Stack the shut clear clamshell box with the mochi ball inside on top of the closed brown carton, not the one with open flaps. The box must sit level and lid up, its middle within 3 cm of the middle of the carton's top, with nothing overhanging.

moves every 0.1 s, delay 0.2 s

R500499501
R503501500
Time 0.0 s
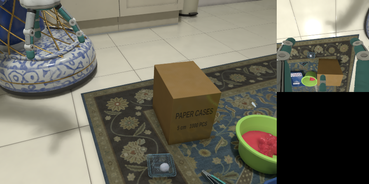C535 R442557392500600500526500597142t500418647i571541647m429541647e379495407

R510503498500501499500
R519508496
R529512494500502498500e526519500
R539517491499503497500
R548522488499504496500e545532501
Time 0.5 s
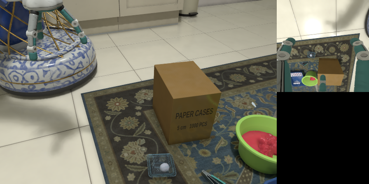C535 R444558391501600500527500596142t500418647i571541647m429541647e381496406

R554525487499504496500
R557528487499504496500
R558529487499505496500
R558529487498505496500
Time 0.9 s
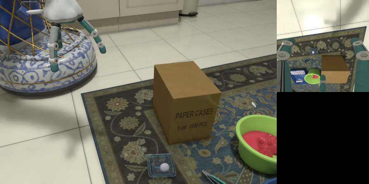C535 R461566387505600501531498595142t500418647i571541647m429541647e399506407

R557530487498505496500
R557531487498505495500
R556532486498505495500
R556532485498505495500
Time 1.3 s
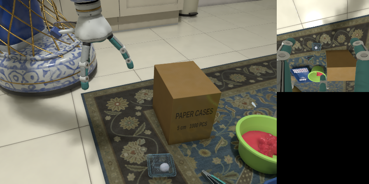C535 R478575383508600501535497594142t500418647i571541647m429541647e412511409

R555534486498505495500
R553535487498504495500
R550534488498504495500
R548534489498504496500e557509514
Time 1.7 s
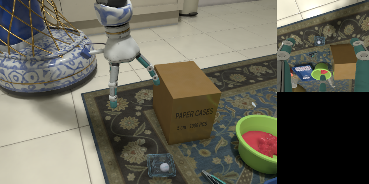C535 R496587379512599500540495592142t500418647i571541647m429541647e431516413

R542531490498504497500e551506512
R537527491
R529522493
R522516494
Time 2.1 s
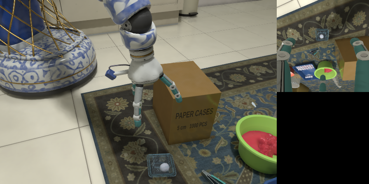C535 R513600375516599500544493590142t500418647i571541647m429541647e454518418

R515509496
hold
R503500499
hold
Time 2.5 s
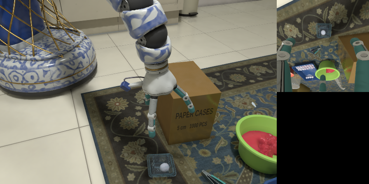C535 R520606373517599499544493589142t500418647i571541647m429541647e463516419

hold
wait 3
R500497500
hold
R500497500
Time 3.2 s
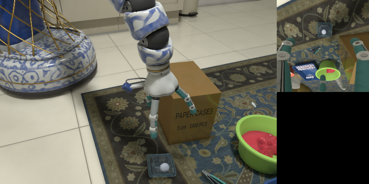C535 R521606373517598498544494589142t500418647i571541647m429541647e464515419

hold
hold
R500500501
R500504501e502504501
R500510501e502511501
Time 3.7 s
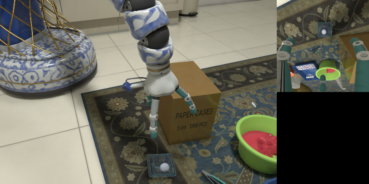C535 R521606373517598498544494589142t500418647i571541647m429541647e464515419

R500517500e501519500
R499524500e500526500
R500531500e502529500
R500536500e504531500
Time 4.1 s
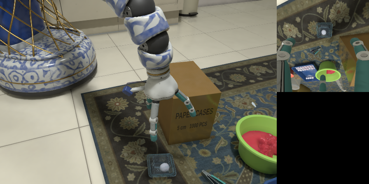C535 R521610373517598498544494589142t500418647i571541647m429541647e464518420

R500534500e503531500
R500532500e502530500
R499529501e500530500
R500526501e500528500
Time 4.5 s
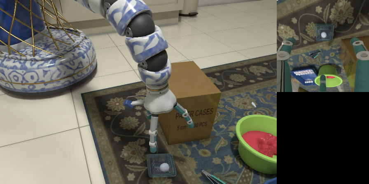C535 R521622373517598498544494589142t500418647i571541647m429541647e465528419

R500525501e500527500
R500525500e501526500
R500526500e501527500
R500527500e500529500
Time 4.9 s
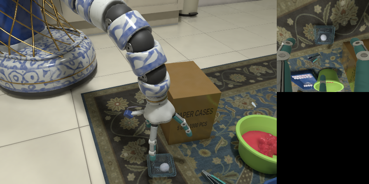C535 R521631373517598498544494589142t500418647i571541647m429541647e465538420

R500528501e500530500
R500527500e500529500
R499527500e501528500
R500526500e500528500
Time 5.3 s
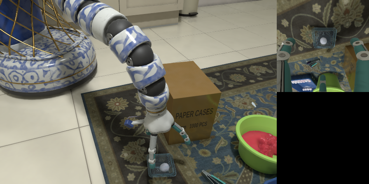C535 R521640373517598498544494589142t500418647i571541647m429541647e465547420

R500522500e499528500
R500516500e498523500
hold
hold
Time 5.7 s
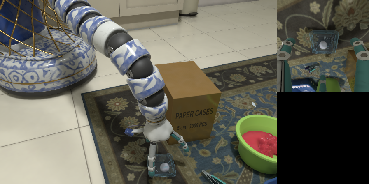C535 R521649373517598498544494589142t500418647i571541647m429541647e465557419

hold
hold
R500506501t500505500i496498500m504498500
R500511501
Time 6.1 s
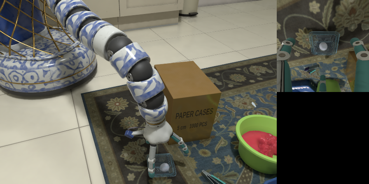C535 R521650373517598498544494589142t500418647i571541647m429541647e464560420

R500519502499499500500t500504500i496498500m504498500
R500522501i499500500m500499500
R499524502t500503501i495497502m505497502
R499524501t500502500i498499500m502499500
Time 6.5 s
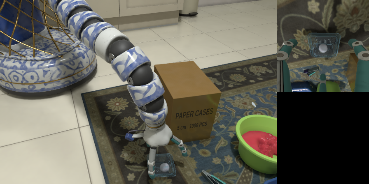C535 R521654373517598498544494590137t500423647i566538647m434538647e466560420

R499521500t500501501i497498501m503498501
R501516500t500500499i501500499m499501499
R500511500t500502500i498499500m502499500
R500507501t500499499i502501499m498501499
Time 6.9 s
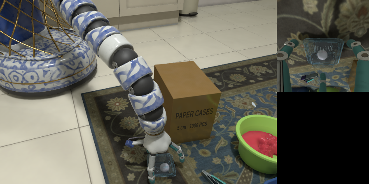C535 R521663373517598498544494590132t500425648i563537648m437536648e469560418

R499504500t500499500i501501499m499501499
Ri502501499
R500499501
hold
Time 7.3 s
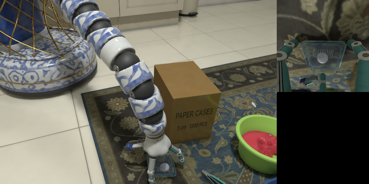C535 R521665373517598497544495590133t500425647i564537647m436537647e471560417

hold
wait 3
R500500501
hold
hold
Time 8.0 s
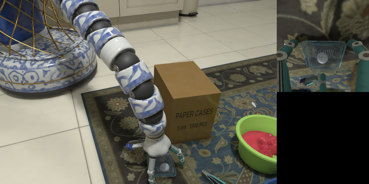C535 R521665373517598497544495590134t500425647i565537647m436537647e471560417

hold
R499498500
hold
hold
Rt500506502i494496502
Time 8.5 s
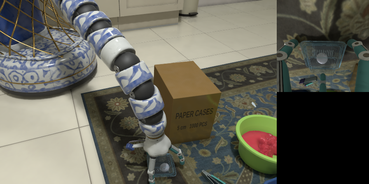C535 R521666373517598497544495590134t500425647i565537647m436537647e471560417

Rt500507502
Ri494496502
Rt500503500i494497501
Rt500502500i493497501
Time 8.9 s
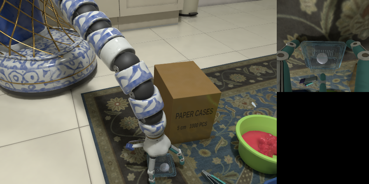C535 R521666373517598497544495590126t500431649i560534648m436537647e471560417

Rt500502500i493497501
Rt500503500i494497501
Rt500503500i494496501
Rt500503500
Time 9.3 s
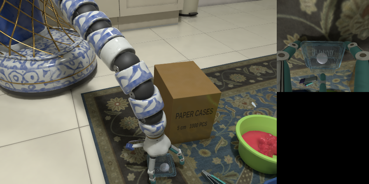C535 R521666373517598497544495590121t500433649i554532649m436537647e471560417

Rt500503500
Rt500503500
Rt500503500i498498500
Rt500503500
Rt500504500
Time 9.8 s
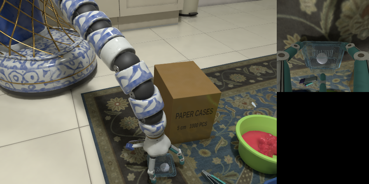C535 R521666373517598498544495590114t500439649i550529650m436537647e471560417

Rt500504500
Rt500505500
Rt500505500
Rt500505500
Rt500506500
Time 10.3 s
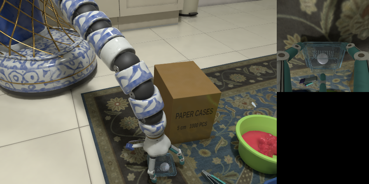C535 R521666373517598498544495590112t500441648i550530649m436537647e471560417

hold
hold
R496499503500500501500e501498502
R491500507501501502500e501498506
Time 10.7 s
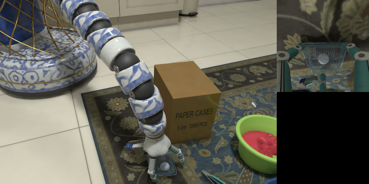C535 R521666373517598497544495590111t500443648i551531649m436537647e471560417

R486500512501501504500
R483501514501500507500
R483502515501500509500
R484503513501500511500
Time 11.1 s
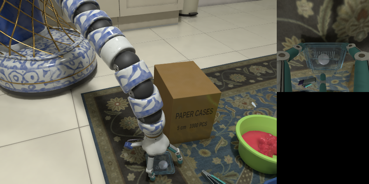C535 R519666375515599498544495589111t500444648i550531649m436537647e471559418

R488503512501500510500
R491502509501500508500
R494501505500500505500
hold
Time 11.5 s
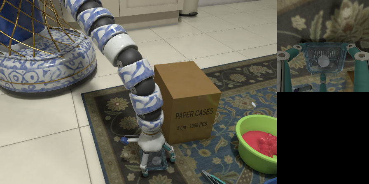C535 R513667380505600500545498589111t500444648i550531649m436537647e473559421

hold
R499499500500500500500
hold
hold
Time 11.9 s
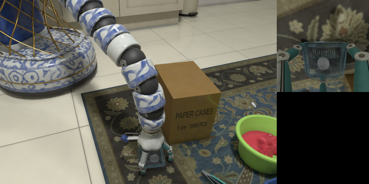C535 R512667381500600500545500590111t500444648i550531649m436537647e474559422

hold
Rt500493498i509503497m510494500
hold
Rm510494500
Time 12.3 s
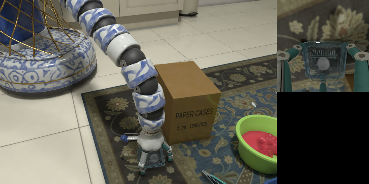C535 R512667381500600500545500589111t500444648i550531649m436537647e474559422

Rm510494500
Rm510494500
Rm510494500
Rt500504500i494496501m502499500
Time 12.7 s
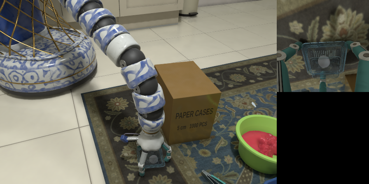C535 R512668381500600500545500589112t500437646i559534646m448530647e474559422

Ri495497500m503498500
R500499500t500511500i489494500
Rt500510500i490494500
Rt500501500i499500500
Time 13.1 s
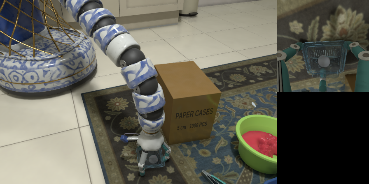C535 R512668381500600500545500589101t500440646i555532647m455526647e474559422

Ri497497501m506496500
Rt500500501i496496501m508496500
Rt500504500i493494500m508496499
Rt500506500m505498499
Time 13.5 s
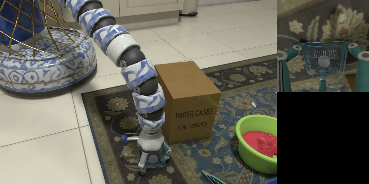C535 R512668381500600500545500590095t500443646i552531646m457525647e474559422

hold
Rm502498500
Rt500504500
hold
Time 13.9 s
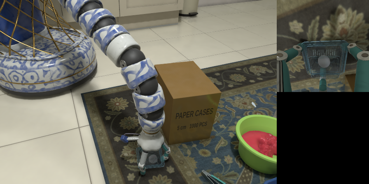C535 R512668381500600500545500589091t500443646i550529646m461523646e474559421

hold
R500497500i496495501
R500491500e500493499
R500482501e500485499
R500473501e500475500
R500466501e501469502
R500465500e501469502
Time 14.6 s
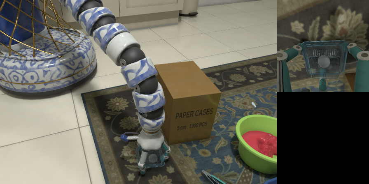C535 R512666381500600500545500589091t500443646i550529647m460522646e474557421

R500469501e501473501
R500471500e500475500
R500474500e499476499
R500473500e500475499
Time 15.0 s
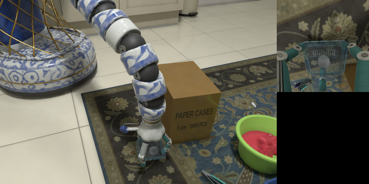C535 R512655381500600500545500589091t500443646i550529647m460522646e475547422

R499474500e499476498
R499476500i496494500m502497500e498477497
R500481500e497483496
R500489501
